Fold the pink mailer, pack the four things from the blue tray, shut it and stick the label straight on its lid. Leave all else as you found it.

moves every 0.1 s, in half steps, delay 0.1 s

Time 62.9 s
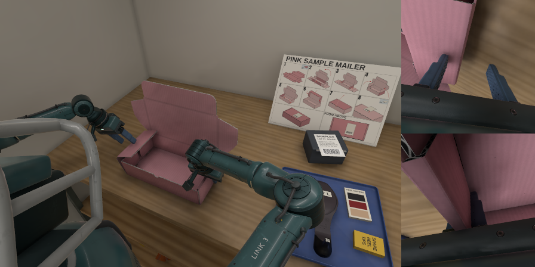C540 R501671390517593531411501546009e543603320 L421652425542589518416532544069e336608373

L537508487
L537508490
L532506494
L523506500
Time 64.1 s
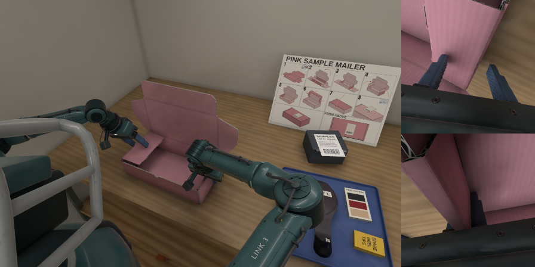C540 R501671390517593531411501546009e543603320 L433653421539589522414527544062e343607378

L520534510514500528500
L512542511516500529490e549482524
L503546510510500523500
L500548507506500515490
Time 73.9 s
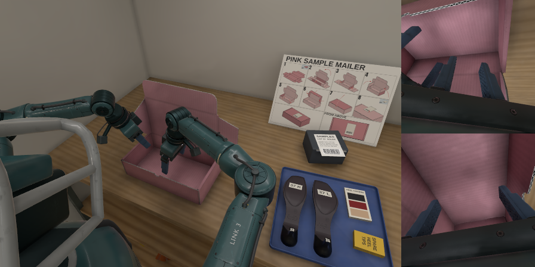C540 R466655400478597514451502413092e524608334 L442641410531593521444500583042e352596381

R551462471497538510482 L504506488498558513519
R561476465495546514500 L514512488499558512500
R563482465495548514481 L527518487500558510519
R566486465495550514500 L542526487499558504500e543502519
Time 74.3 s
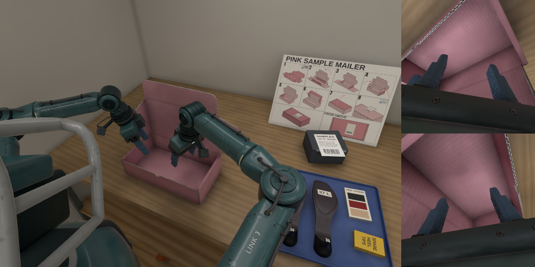C540 R478647394475595519427495431065e535603326 L444643407528596507485498599070e356597383

R568486466495550516481 L555532483499556502519
R567488470494552518500e555496439 L559536484499556502500
R567492477493554520481 L556542485500554500512
R566494485492558521500 L545556486500542500500
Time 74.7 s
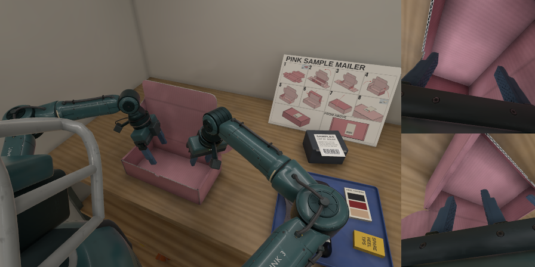C540 R490644388472593525410484459042e549603313 L454649404526596495522499597093e367599388

R567496490489558524482 L534570491500530500500
R569498491489558524500 L519578494500518500500e524534511
R569498494491560526480 L506580499e508530506
R568498499493556527500 L500564500e502526504
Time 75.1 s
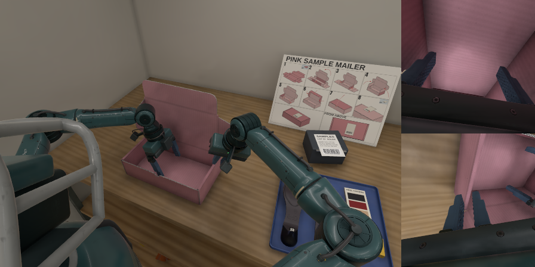C540 R507643385468589533407464508011e557605301 L462665402523597489546499589101e376606391

R570498507496548529500 L500546500e499516502
R569498529501534533500 L500528500
R562498551508522536500 L498524499500500500500
R536502572512510534500 L498526499
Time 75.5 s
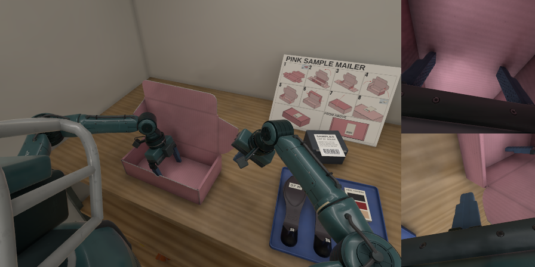C540 R522642388459581543425444536000e562609293 L462671402524596489546499589101e377609392

R508502576513502530500
R478502556510500520500e485520534
R455504527507500510500e492502514
R450502493e504496491
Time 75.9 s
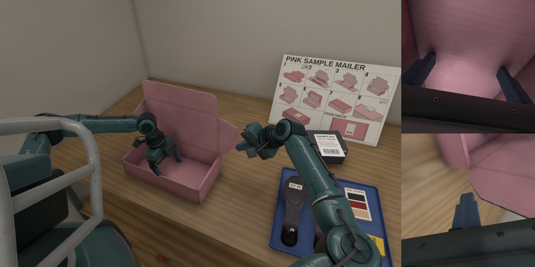C540 R523642400447569550438429533000e560616299 L462671402524596488546499589101e377609392

R453502470500500500500
R446500465501502496500
R444500468500504490500
R446500479500506483500
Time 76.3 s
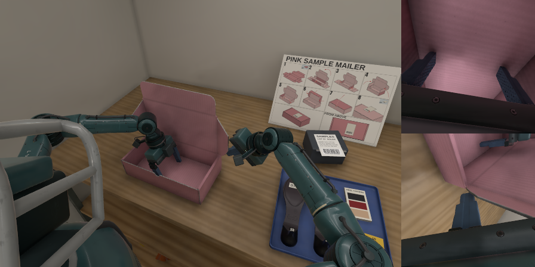C540 R513642395449568552438429532000e562615295 L462671402524596489546499589101e377609392

R446500492500510473500
R446500505503514460500
R451500516504516448500
R460502527506518442500
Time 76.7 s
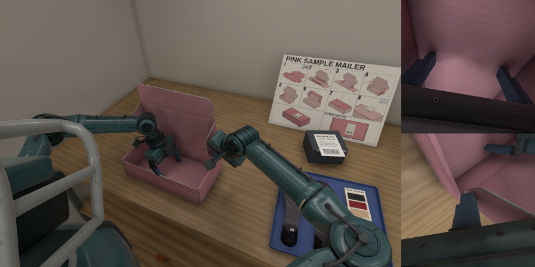C540 R502642394472577557426445538000e559606298 L462671402524596489546499589101e377609392

R468502536505516439500
R475500544507512443500e418442576
R484498548507508450500
R497498545505506464500
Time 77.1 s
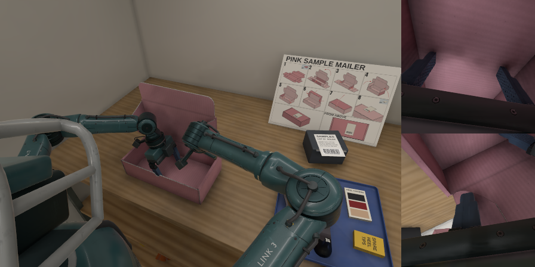C540 R496642401512578561414478545000e545592313 L462671402524596489546499589101e377609392

R504500538502502477500
R505500526501500488500
R505502516
hold
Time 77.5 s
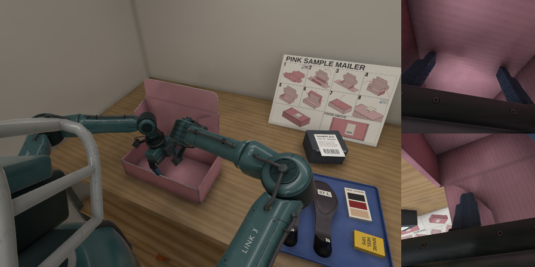C540 R496642407524575562412490547000e536590321 L462671402524596489546499589101e377609392

hold
hold
R495496496500498503500
R485492486501498506500
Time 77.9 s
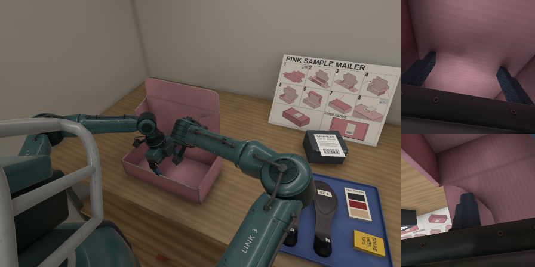C540 R497642408524575562412490547000e536590321 L462671402524596489546499589101e377609392

R473492465492498507500
R461498441483498510513e503484490
R454500421473496513500e505482486
R456500408466494512522e509486484 L500524497
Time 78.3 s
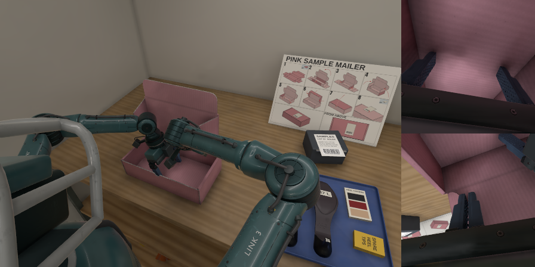C540 R490641398518581556412488546008e537588319 L462671402524596489546499589101e377609392

R476498405464486508500e520492477 L500510497
R505500406463478503517e532496467 L500490497
R542502414466468495500e547502453 L500454497
R568504419471458489516e556510442 L500416500
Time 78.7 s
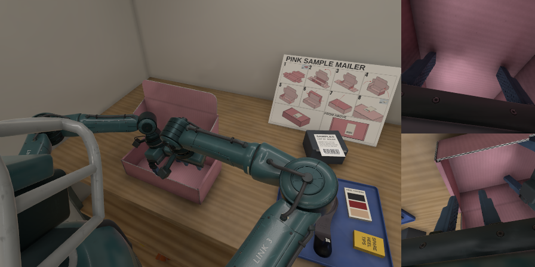C540 R487640378509593536407495537038e541586314 L462670402523597488546500589101e377608392

R584506423472456484500e555514436 L496404499503498500500
R593508432474460485509e552516434 L488408493506496499491
R602510444476472492500e549522431 L468424479511492496500
R611514455480488497500e546528432 L449442467518488493483
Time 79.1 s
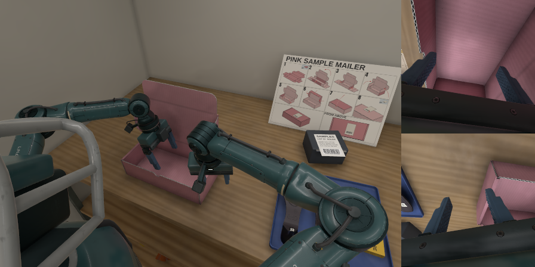C540 R506641363510597521401509507056e553589300 L460650401525597492544496590095e374600390

R617518470485506504500e539532434 L432460464522486494500
R623520482487520508500e533530439 L421468472524484495495
R625524486488526509500e525530449 L416474492518486496500
R625522486488526509500e519526457 L412476514512490497500
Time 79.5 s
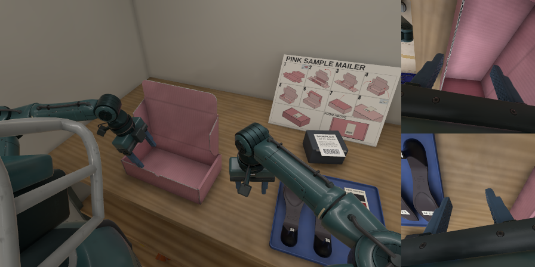C540 R531645357507599510401506513056e561595286 L445641394530595511533479592078e357596383

R621522488490524507500e513522470 L408476534507492498500
R610518490491522508500 L409476545503494500492
R583514492494518505500 L409476549502494501500
R556510495496512502500 L410476550502494501500
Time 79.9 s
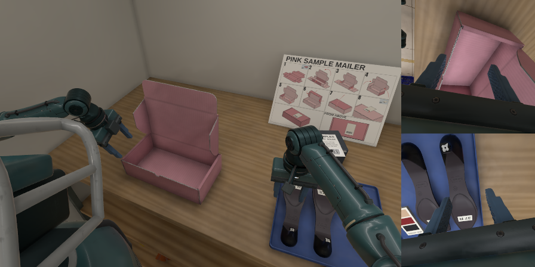C540 R556649354500600502404500530056e565600279 L425635402530594517527474593070e339600374

R527504497497506500500 L411474549503494500500
R507502500 L419478545
L438484533502496501500
L460490523
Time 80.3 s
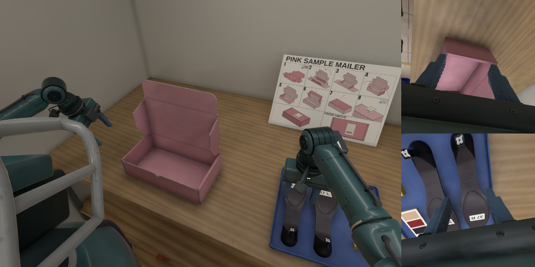C540 R561650353500600500406500533056e565601278 L407630412530593519524473593070e330606366

R500500500 L482494511
hold
hold
hold
hold
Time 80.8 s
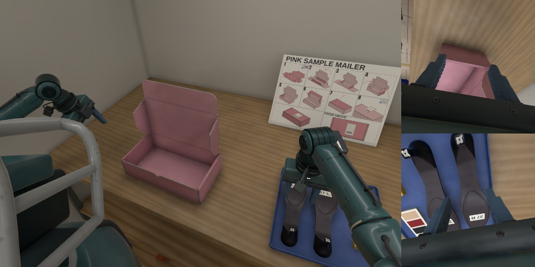C540 R561650353500600500406500533056e565601278 L403629414530593520523473593070e329607365

R498514499
R498530496500502500500
R498550496
R497562498
